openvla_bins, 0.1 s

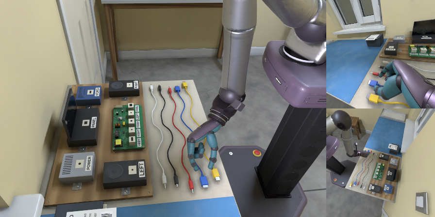R 118 169 734, 7 100 -4, -99 7 -13, 16, tips 15 25 124, 15 68 125, 6 44 74, -10 40 66, -22 39 60. Base. Camera 656, 3 -74 -68

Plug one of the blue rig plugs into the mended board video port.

128 134 128 128 128 128 43 128 128 128 128 128 128 128 128 128 128 128 128 128 128 128 128 128 128
